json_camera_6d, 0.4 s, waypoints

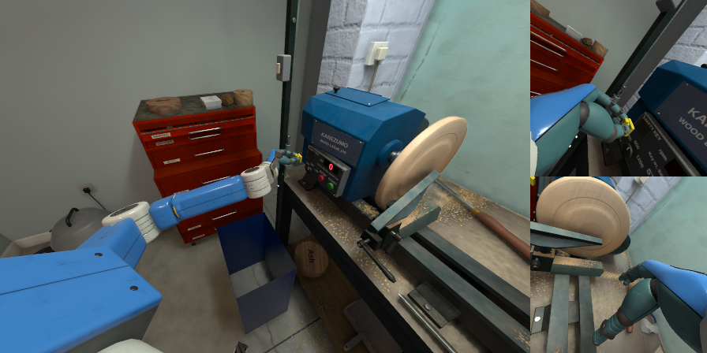R 512 77 269, 0 80 60, 31 -57 76, 96, tips 15 -12 123, 21 106 124, 4 106 125. L 107 -68 638, 89 -7 46, 42 54 -73, 5, tips 15 -36 124, 22 -56 126, 4 -56 125. Base. Head 18 37. Camera 550, 0 -80 -60
{"right": {"position": [0.512, 0.077, 0.269], "rotation": [-0.951, -0.188, 0.246, 0.310, -0.574, 0.758], "gripper": 0.096, "thumb": [0.015, -0.012, 0.123], "index": [0.021, 0.106, 0.124], "middle": [0.004, 0.106, 0.125]}, "left": {"position": [0.107, -0.068, 0.638], "rotation": [0.198, -0.836, -0.512, 0.418, 0.545, -0.727], "gripper": 0.005, "thumb": [0.015, -0.036, 0.124], "index": [0.022, -0.056, 0.126], "middle": [0.004, -0.056, 0.125]}, "base": [0.000, 0.000, 0.000], "head": [0.315, 0.647]}

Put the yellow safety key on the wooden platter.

{"right": {"position": [0.511, 0.077, 0.269], "rotation": [-0.951, -0.187, 0.247, 0.310, -0.575, 0.757], "gripper": 0.096, "thumb": [0.015, -0.012, 0.123], "index": [0.021, 0.106, 0.124], "middle": [0.004, 0.106, 0.125]}, "left": {"position": [0.037, -0.046, 0.603], "rotation": [0.298, -0.837, -0.459, 0.421, 0.547, -0.724], "gripper": 0.000, "thumb": [0.017, -0.054, 0.118], "index": [0.020, -0.041, 0.119], "middle": [0.004, -0.050, 0.122]}, "base": [0.000, 0.000, 0.000], "head": [0.312, 0.646]}
